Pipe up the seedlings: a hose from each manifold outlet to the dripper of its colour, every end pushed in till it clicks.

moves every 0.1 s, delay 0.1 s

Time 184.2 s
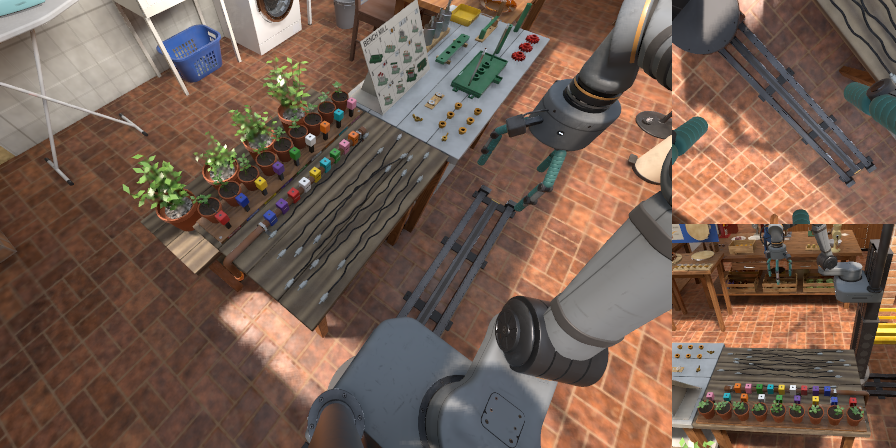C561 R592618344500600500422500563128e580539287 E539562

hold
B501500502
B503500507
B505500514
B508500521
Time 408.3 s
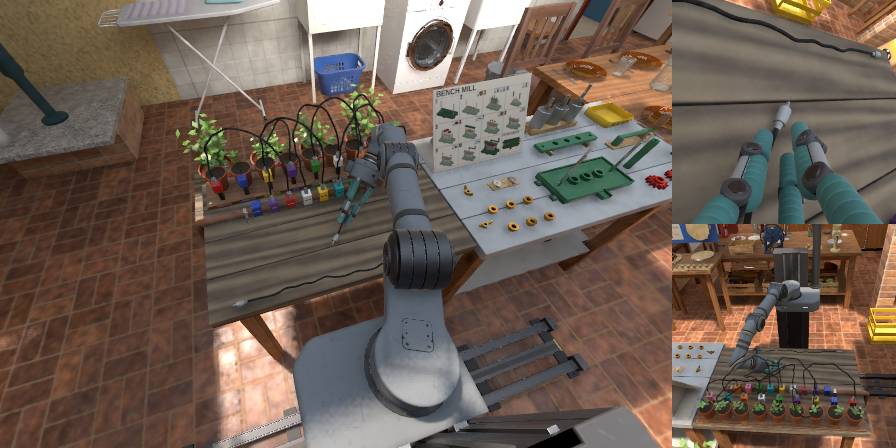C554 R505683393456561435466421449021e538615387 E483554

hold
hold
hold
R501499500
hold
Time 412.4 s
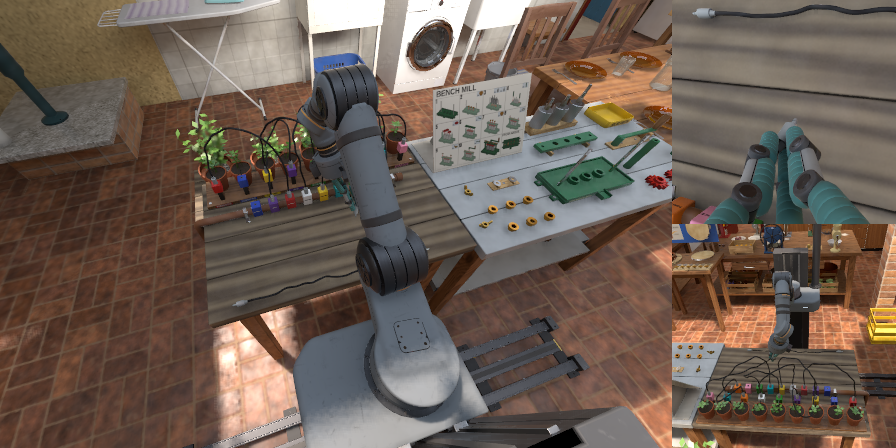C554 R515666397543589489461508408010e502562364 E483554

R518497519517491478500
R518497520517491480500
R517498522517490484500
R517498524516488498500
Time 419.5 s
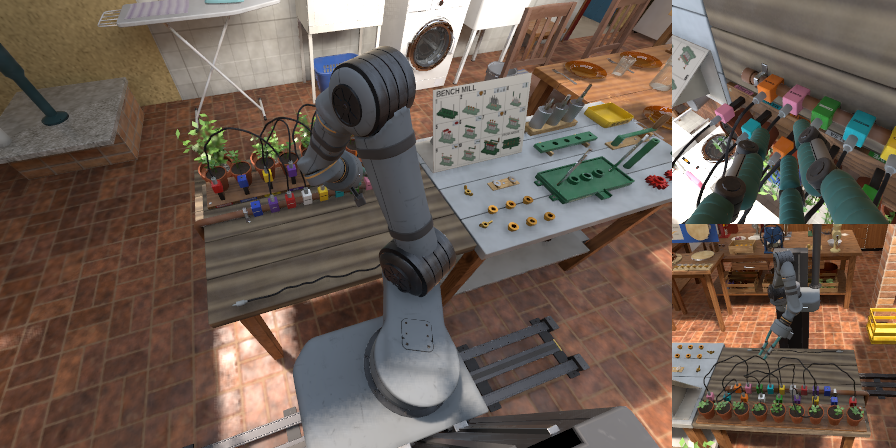C554 R514648403542570557474570434025e506546338 E483554

R464494454482510518500
R462496458480509521500
R459499460480508522500
R459501461480508523500
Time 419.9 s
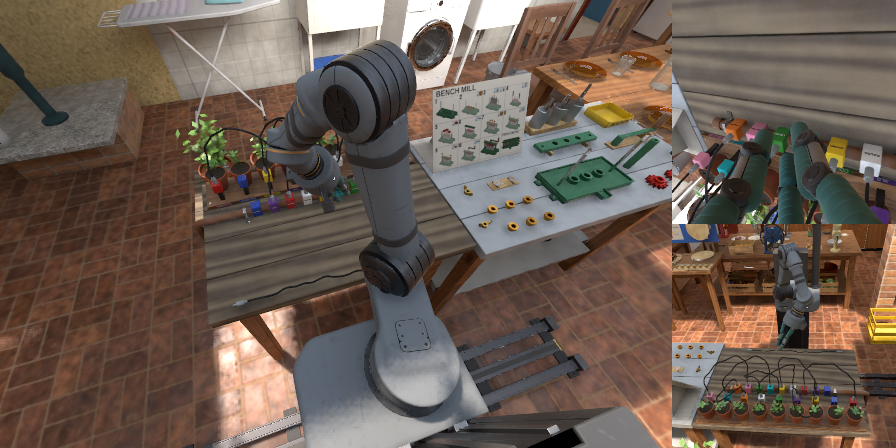C554 R500646386531588535451546426021e509541331 E483554

R461502462480508523500
R462504462480508523500
R460507462480507523500
R460509463480507523500
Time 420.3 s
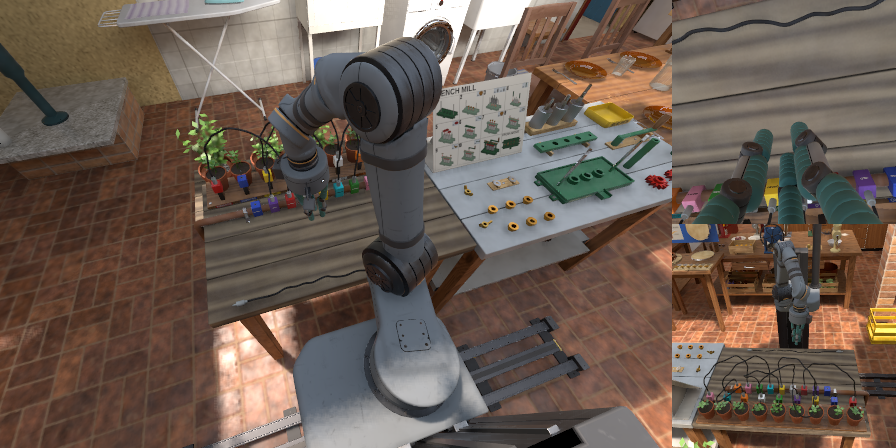C554 R482647367499600502433501426021e516540330 E483554

R460512463480508523500
R460515463480508524500
R460520463480508524500
R460525464480508523500
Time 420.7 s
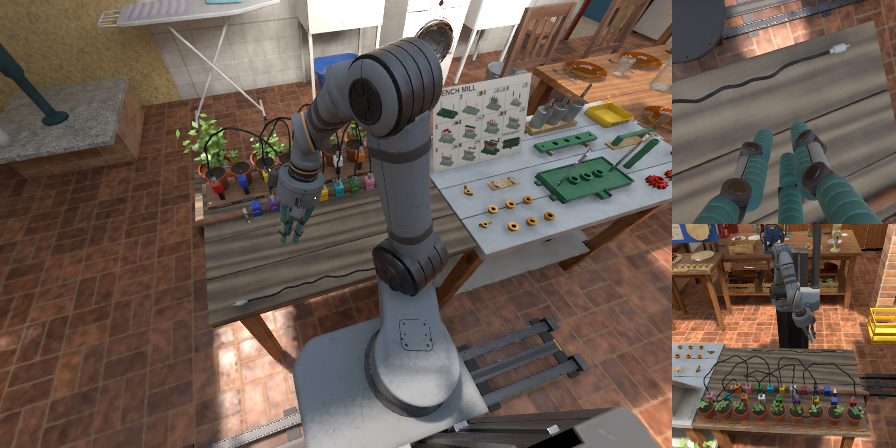C554 R464653351465591476432458440021e515544339 E483554

R462533466481508522500
R464540470482508521500
R472544479486507518500
R480544487490506514500
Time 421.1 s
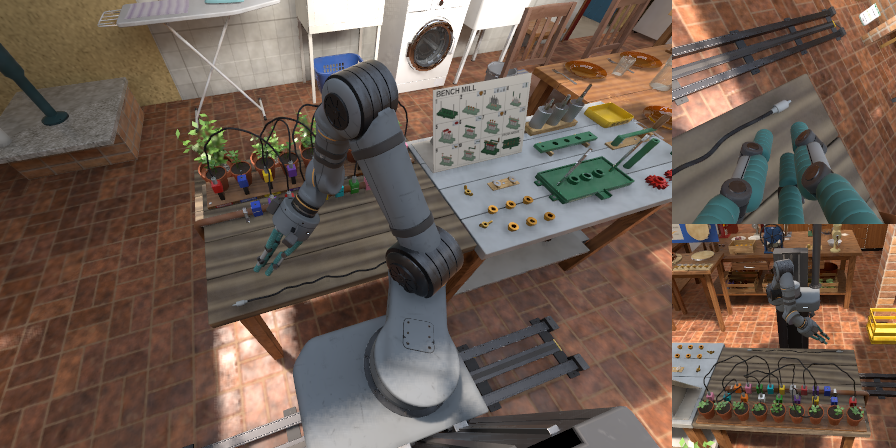C554 R449668336438567459445426463021e503565357 E483554

R487539491495504508500
R492532495
R496519498
hold
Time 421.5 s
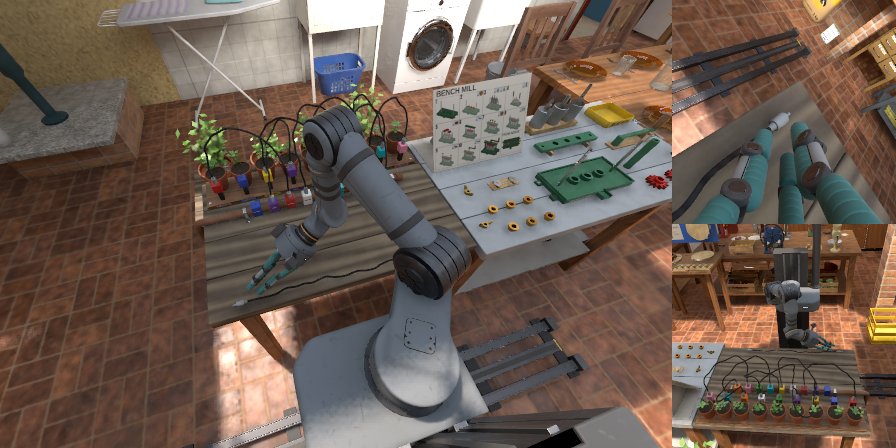C554 R443683333430557457451418470021e497582363 E483554

hold
hold
R494500493
R488501487500499499500
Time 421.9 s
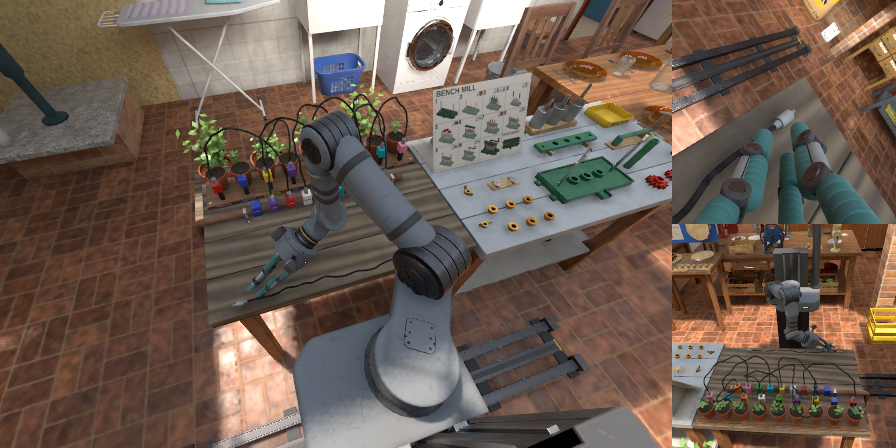C554 R443683333430557458451418470021e497582363 E483554

R486506486
R487511489
R492512494
R496511497
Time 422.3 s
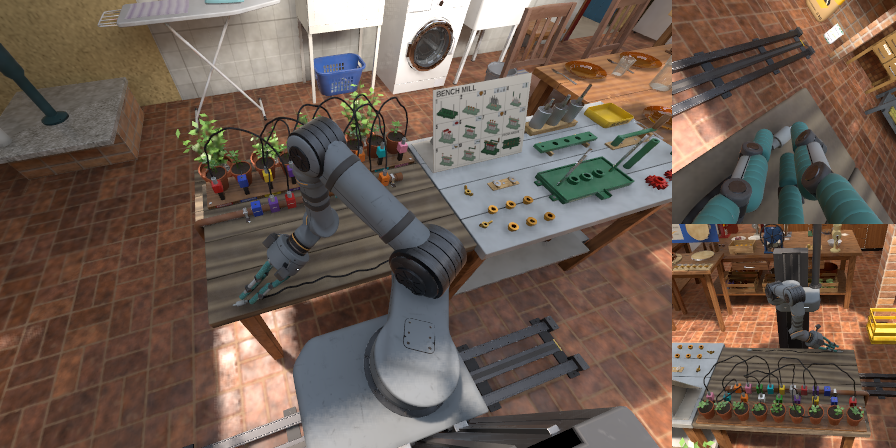C554 R437686328431558457451419469021e489585359 E483554

R498508499
R497506499500500500492
R497504499
R497503500500500500480
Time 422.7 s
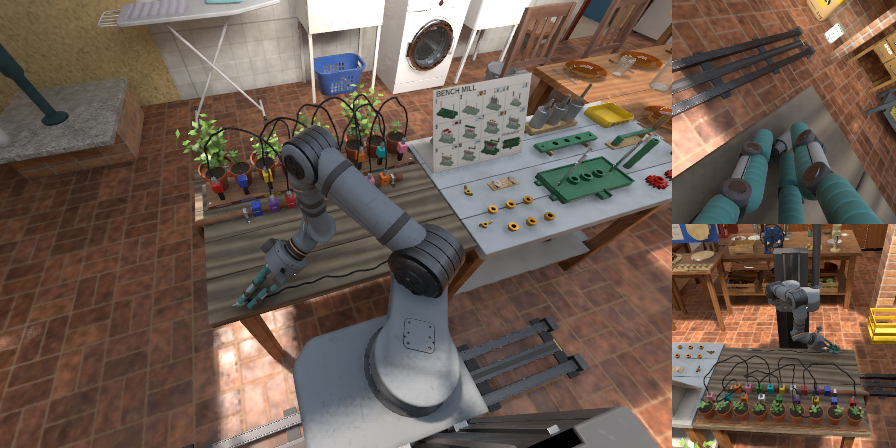C554 R436690327431558457451418470017e487588359 E483554

R498502499
R498502499
R498502499
hold
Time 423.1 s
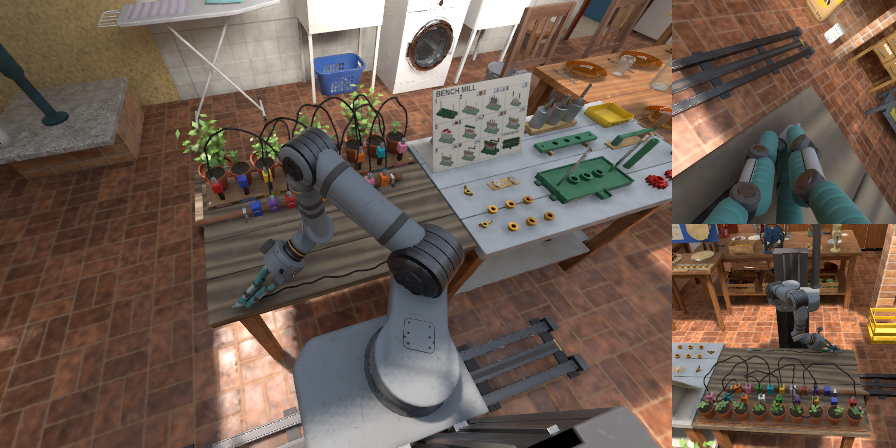C554 R435690327431558457451418470011e487589359 E483554

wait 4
R499502500
hold
hold
R499493501502499499500
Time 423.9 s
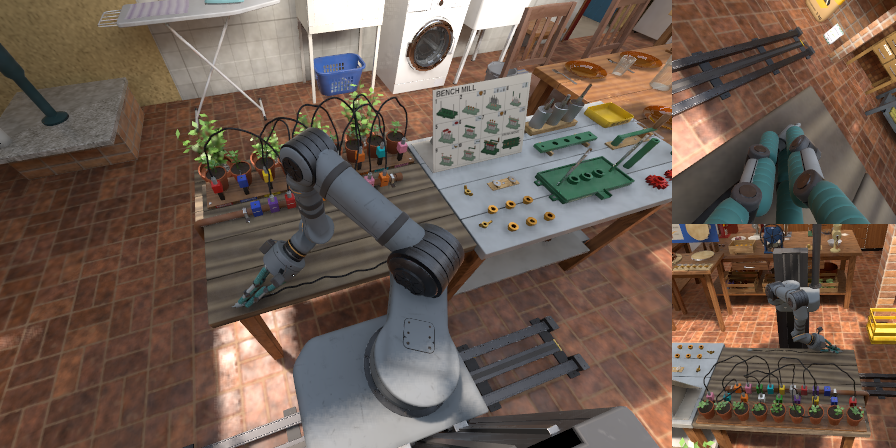C554 R435690327431558457451418470010e487589359 E483554

R498479504505496498500
R498466510511491496500
R498461519517487494500
R497464526521484492500
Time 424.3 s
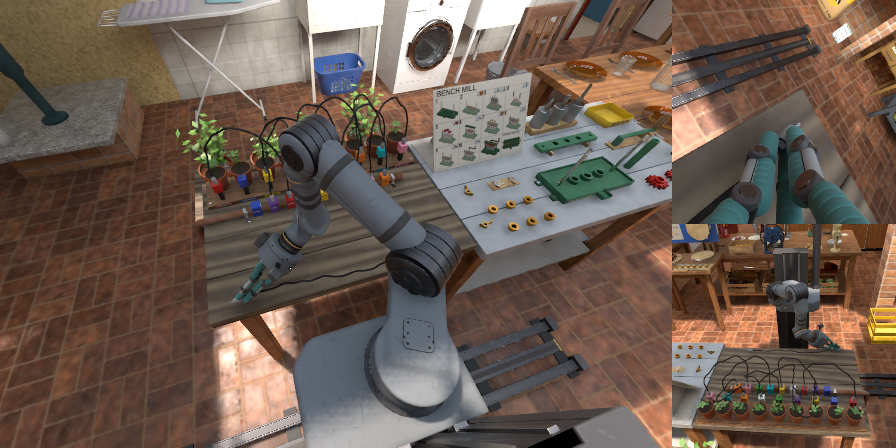C554 R435682329435563458451423460010e489577356 E483554

R497470531523483492500
R496476534523483492500
R496480536523484492500
R496483536524484492500
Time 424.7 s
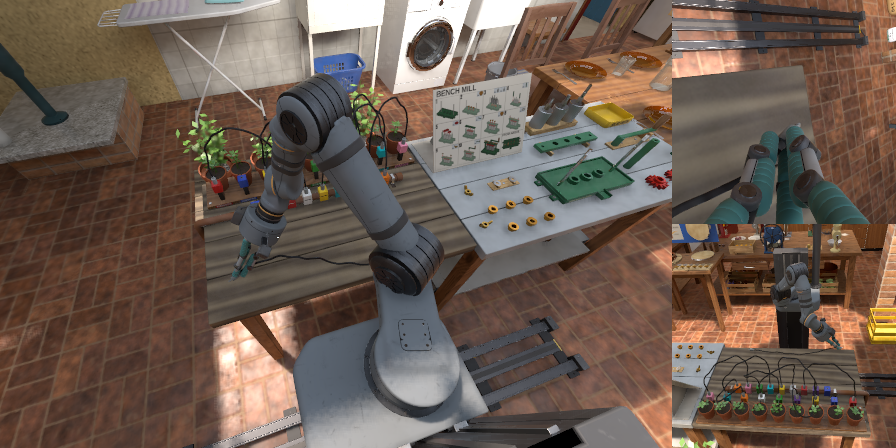C554 R434667343455584469459450424010e491555345 E483554

R496486536524483492500
R496488536524483492500
R496489537524483492500
R496489537524483491500
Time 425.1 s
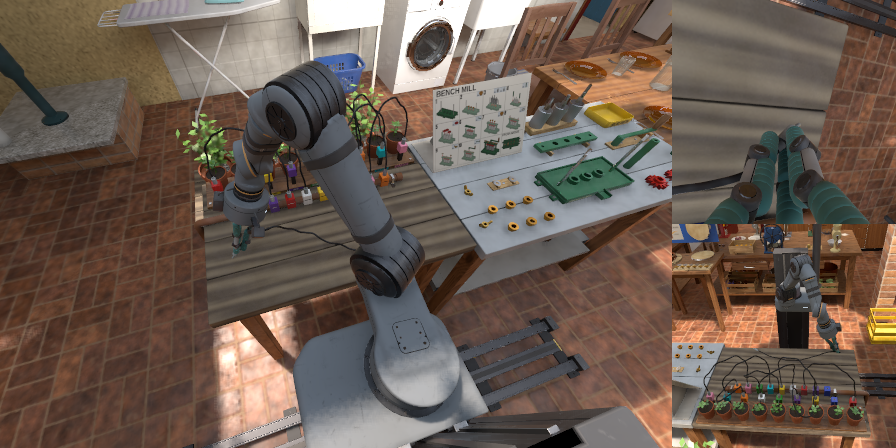C554 R432662358470595491477483404010e487550339 E483554

R497491537524484491500
R497492537524484492500
R496492539524483492500
R496493541524483491500
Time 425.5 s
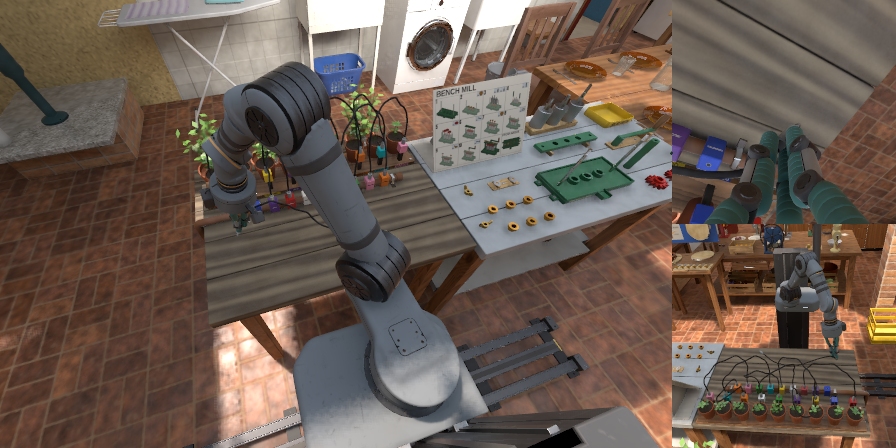C554 R431658374480596518502518402010e482549334 E483554

R496494542524483491500
R494495545525483492500
R492497549524483492500
R487499553519487494500
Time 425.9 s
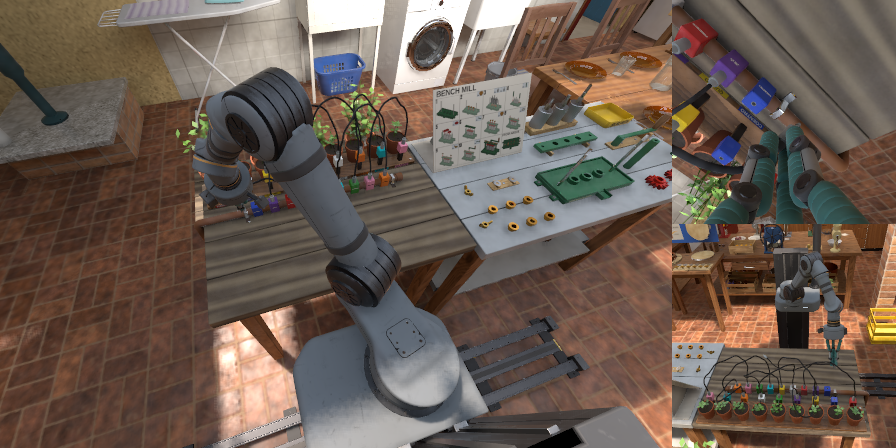C554 R429655392483588545529548417010e476551335 E483554

R483502558512492496500
R483504556506497498500
R485503551503499500500
R488501542
